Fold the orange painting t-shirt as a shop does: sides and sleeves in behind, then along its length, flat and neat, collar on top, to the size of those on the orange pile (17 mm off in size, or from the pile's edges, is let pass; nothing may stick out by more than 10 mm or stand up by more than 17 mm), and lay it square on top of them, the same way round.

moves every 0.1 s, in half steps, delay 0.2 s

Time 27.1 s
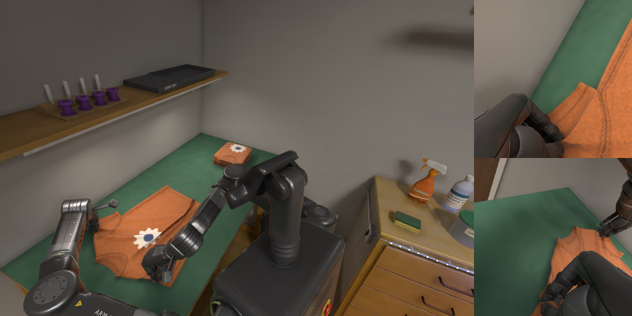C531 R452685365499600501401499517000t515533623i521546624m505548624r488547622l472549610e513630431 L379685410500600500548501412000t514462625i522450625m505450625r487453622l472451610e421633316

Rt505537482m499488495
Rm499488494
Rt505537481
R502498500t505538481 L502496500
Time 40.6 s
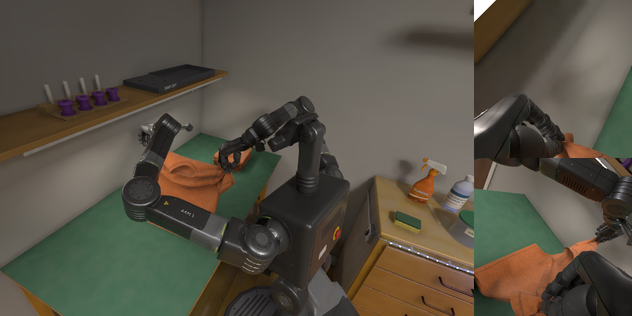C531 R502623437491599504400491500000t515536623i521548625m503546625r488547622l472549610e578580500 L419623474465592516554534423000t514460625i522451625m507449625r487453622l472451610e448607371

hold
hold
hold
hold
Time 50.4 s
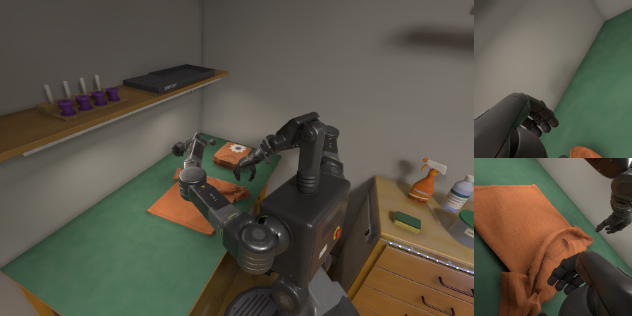C531 R524666485500600500400500506040t515519624i521575625m504574625r488575621l472577609e622616513 L443665519474596512553524419041t515481624i521425625m504425625r487425621l472423610e474626415

R475452503500512500500 L510454455
R477458503500512500500 L510462457
R482468501 L509472465
R490482499500504500500 L505484480
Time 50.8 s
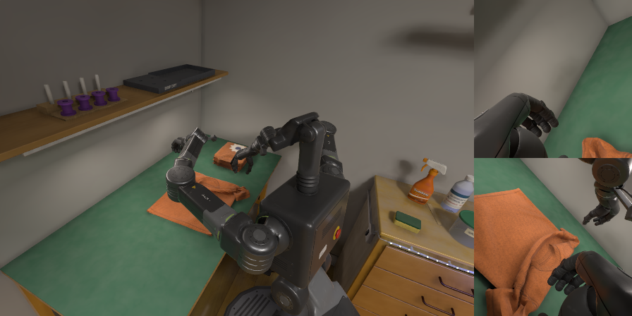C531 R520656486500600500401500516040t515519624i521575625m504574625r488575621l472577609e617612513 L445656511474596512553525419041t515481624i521425625m504425625r487425621l472423610e466620407

L501494492
hold
hold
R494504483 L496502483500496498500t500498500i500502500m500501500r500501500
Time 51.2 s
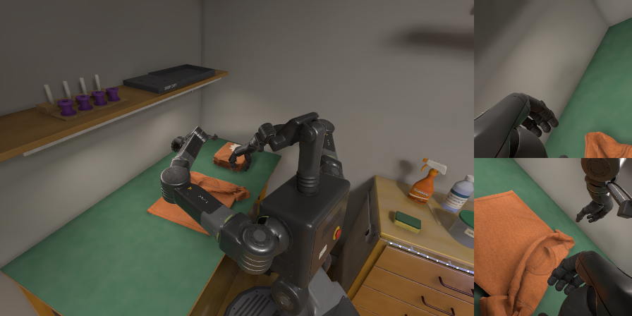C531 R518653486500600500402500518040t515519624i521575625m504574625r488575621l472577609e614610514 L445653508474596512553524419041t515481624i521425625m504425625r487425621l472423610e463619403

R489508466502498500500 L490508468499492496500t500497500r500503500l500503500
R484510453e463486503 L484512455499490494500t501488498i500506499m500503499e479500475
R481512449500496500500 L483514451499488494500t500499500i500501500m500501500
R480514443500496500500 L481516447499486494500t500491498i500505499m500503499
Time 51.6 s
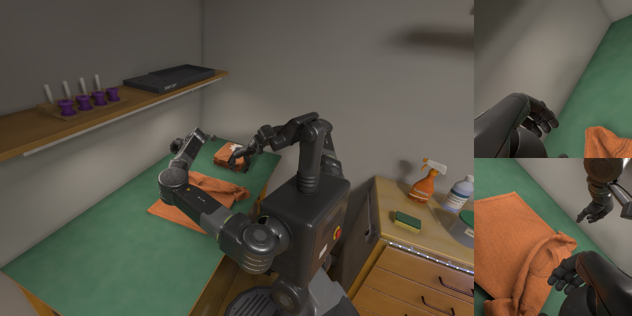C531 R516655482500600500402500518040t515519624i521575625m504574625r488575621l472577609e611609514 L444655504476596510557523421037t515479624i521427625m504426625r487427621l472425610e461619401

R478516438500496500500 L482518443499486492500t499504501i500499501m500501501
R477516434500496500500 L480518439499484492500
R473518432500494500500 L477518434499482492500
R474518428500494500500e422490491 L477520432499482492500e476506454
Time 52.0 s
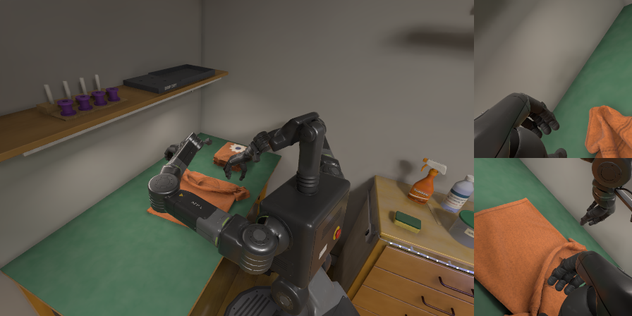C531 R511658469500600500401500515040t515519624i521575625m504574625r488575621l472577609e598607514 L440659492480598507566519428032t515475624i521429626m504428625r487428621l472426610e454621391

R474520426500494500500 L476522430499482492500e477506450
R474520424500496500500 L476522430499482492500e479508451
R472520423500496500500 L476524428497482490500
R472520425500494500500 L476524428497482490500
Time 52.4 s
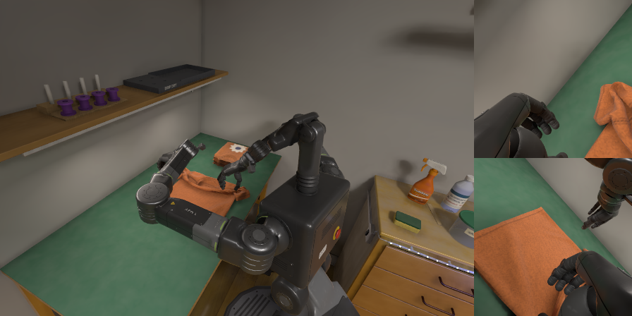C531 R506663455500600500401500511040t515519624i521575625m504574625r488575621l472577609e582605512 L435664478485599505576515437034t515477624i521429626m504428626r487428621l472426610e449622381

R474520428 L477520432499482492500
R476520428500496500500 L479520434499482492500
R476518430500496502500 L479520434499482492500
R477518434500494502500 L479520436497484492500e490504454
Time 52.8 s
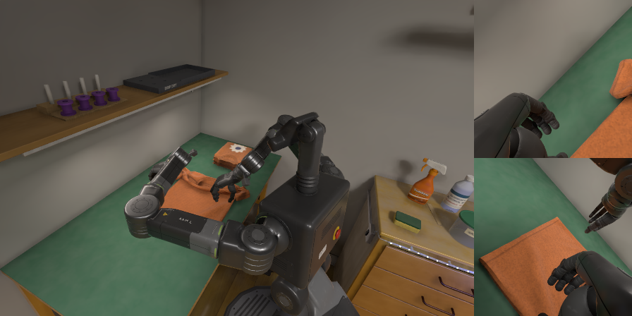C531 R500667442501600500400501508040t515519624i521575625m504574625r488575621l472577609e568606508 L431668466490599503583510446034t515477624i521429626m504428626r487428621l472426610e447625373

R478516438 L480518441497484492500
R480514443500496500500 L483516447499486494500
R483512449500496500500 L487514452499488494500
R486512456500496500500 L488512458499488494500
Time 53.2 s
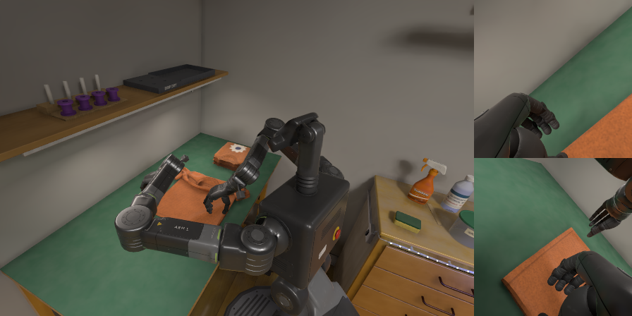C531 R494671427500600500400500505040t515519624i521575625m504574625r488575621l472577609e550608498 L426673452496600501590504457034t515477624i521429626m504428626r487428621l472426610e444627361

R489510462 L489510466499490496500
R495506477 L495506479
Re495494493 L499500492500498500500
R502498500
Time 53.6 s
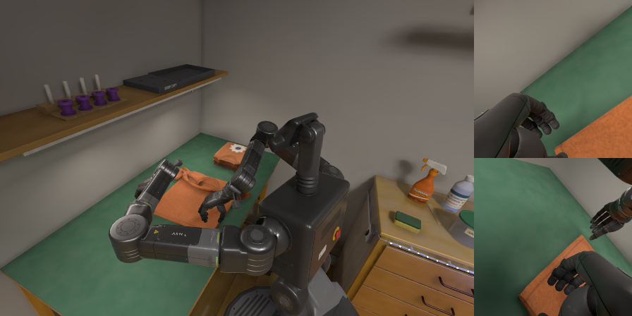C531 R492673419501600500400501503040t515519624i521575625m504574625r488575621l472577609e544610493 L423676445500600500593501463034t515477624i521429626m504428626r487428621l472426610e444628356

hold
hold
hold
hold
R504496503 L504498503
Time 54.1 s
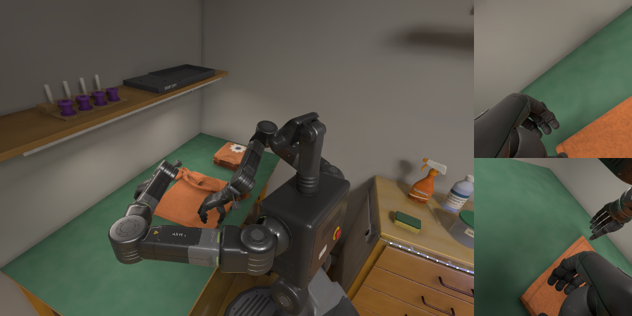C531 R492673419500600500400500503040t515519624i521575625m504574625r488575621l472577609e543609492 L423676444500600500593500463034t515477624i521429626m504428626r487428621l472426610e444628355

hold
R504498503
hold
hold
hold
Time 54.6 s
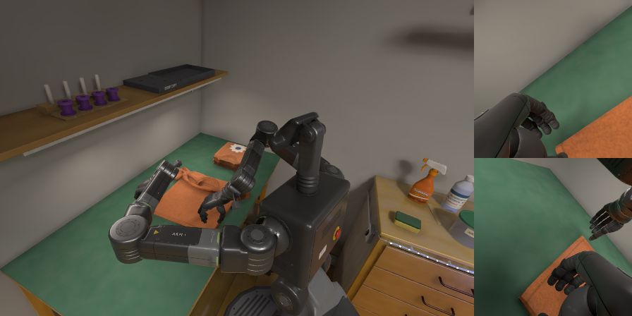C531 R492673419500600500400500503040t515519624i521575625m504574625r488575621l472577609e544609492 L423676445500600500593501463034t515477624i521429626m504428626r487428621l472426610e444628355

R502518500 L502512500
R502538502500500502500 L502528500
R500544502 L502536500498500498500
R500538500499498504500 L504530501
R502530500 L504522499
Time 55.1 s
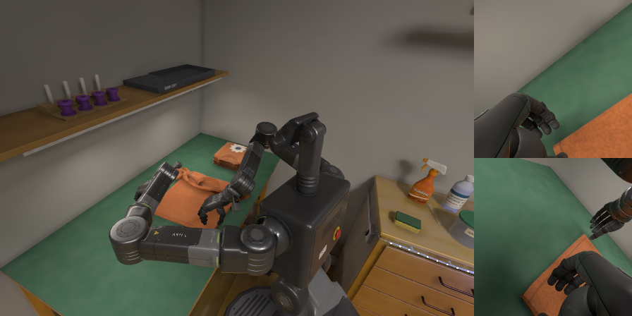C531 R492678420500600500400500503040t515519624i521575625m504574625r488575621l472577609e543613492 L423680445500600500593500463034t515477624i521429626m504428626r487428621l472426610e444630356

R504522501499500504500 L504516499500500500500
R502514500 L502510498500500498500
R502508500 L502506500
hold
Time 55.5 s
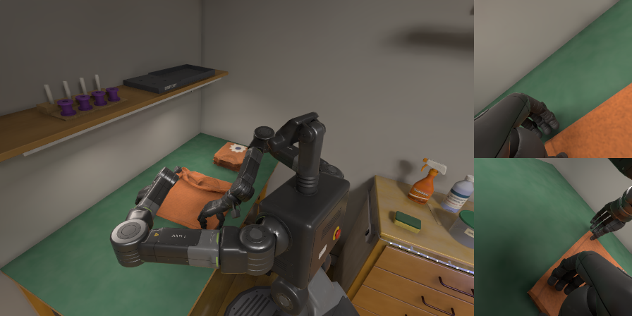C531 R491685420498600500400498502040t515519624i521575625m504574625r488575621l472577609e542617492 L424685444501600500593499463034t515477624i521429626m504428626r487428621l472426610e444633356

R502500500
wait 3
R500500500t500502500i500498500m500498500r500497500l500497500 L504498499t500497500i500505500m500503500r500502500l500502500
R498500500t500505500i500495500m500496500r500495500l500494500 L506498499t500495500i500507500m500506500r500505500l500505500
R496500501m500496500r500495500 L508498497i500507500
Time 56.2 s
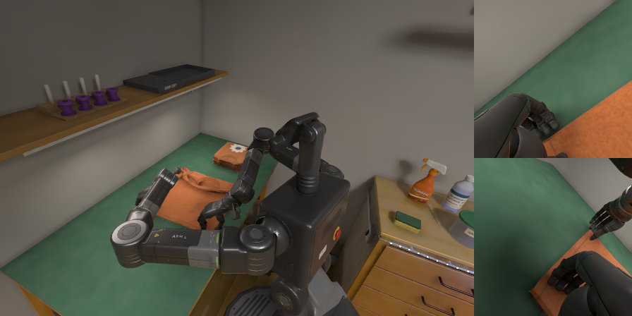C531 R491685420497600500400497503040t515519624i521574625m504574625r488575621l472577609e542617492 L424685444502600500593498463034t515477624i521429626m504428626r487428621l472426610e444633356

R496500501t500504500i500495500m500496500r500495500l500495500 L508498497t500495500i500507500m500506500r500505500l501505500
R496500499t500503500i500495500m500496500r500495500l500495500 L508498497t500495500i500507500m500506500r500505500l501506500
R496500499t500504500i500495500m500496500r500495500l500495500 L508498499t500496500i500507500m500506500r500505500l500506500
R496500501t500504500i500495500m500496500r500495500l500495500 L506498499t500496500i500508499m500506499r500505500l500506500e500494502
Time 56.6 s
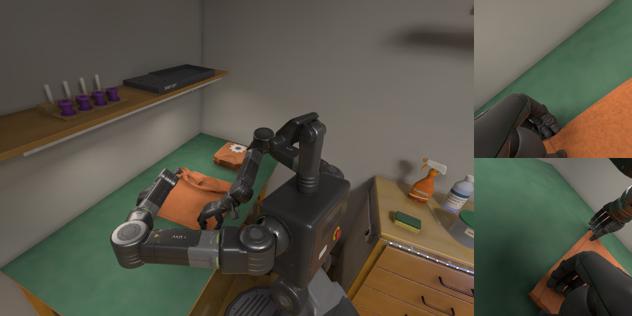C531 R490685420497600500400497503030t515524624i521569625m504569625r488569621l472570609e542617492 L425685444502600500593498463021t515472624i521438626m504436626r487434621l472432610e444633355

R496500501t500504500i500495500m500496501r500495500l500495500 L506498497t500495500i500508499m500506500r500505500l500506500
R498500500t500504500i500495500m500496501r500495500l500495500 L508498497t501495500i500507499m500505500r500505500l500506500
R498500500t500504500i500495500m500496500r500495500l500495500 L508500497t500495500i500506500m500505500r500505500l500506500
R496500499t500504500i500494500m500495500r500495500l500495500 L508500499t500494500i500506499m500506500r500505500l500506500
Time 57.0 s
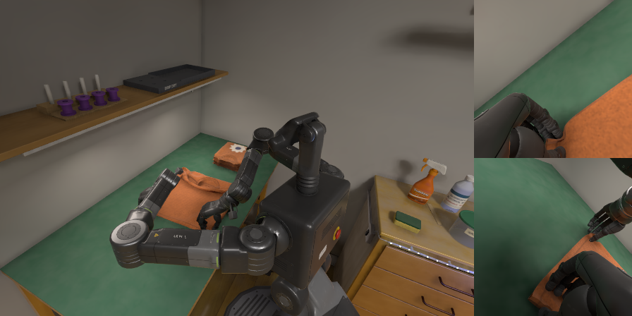C531 R488685420497600500400497503020t515528624i521563625m504564625r488562622l472564609e542617492 L426685443502600500593498463008t515467625i521446626m504443626r487440621l472440610e444632355

R496500501t500505500i500494500m500495500r500495500l500495500 L508500497t500494500m500506500r500505500l500506499
R496500501t500505500i500494500m500495500r500495500l500495500 Lt500493499m500506499r500505500l500506499
Rt500505500i500493500m500495500r500495500l501495500 Lt500492500m500506499r500505500
R500502500t500506500i500493499m500495500r500495500l501495500 Lt501489497i499507498m500505498r500506500
